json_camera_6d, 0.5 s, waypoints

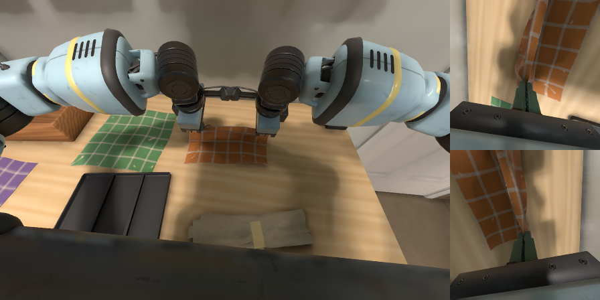R 104 -63 475, 3 30 95, 9 -95 30, 2. L -75 -73 479, 4 31 95, -9 95 -30, 2. Base. Head 5 55. Camera 428, 0 -57 -82
{"right": {"position": [0.104, -0.063, 0.475], "rotation": [-0.995, -0.076, 0.060, 0.091, -0.950, 0.300], "gripper": 0.002}, "left": {"position": [-0.075, -0.073, 0.479], "rotation": [0.995, 0.074, -0.062, -0.089, 0.949, -0.303], "gripper": 0.002}, "base": [0.000, 0.000, 0.000], "head": [0.087, 0.961]}

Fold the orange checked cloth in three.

{"right": {"position": [0.100, -0.035, 0.463], "rotation": [-0.995, -0.077, 0.067, 0.087, -0.985, 0.149], "gripper": 0.002}, "left": {"position": [-0.078, -0.047, 0.470], "rotation": [0.995, 0.080, -0.063, -0.089, 0.984, -0.156], "gripper": 0.002}, "base": [0.000, 0.000, 0.000], "head": [0.087, 0.960]}
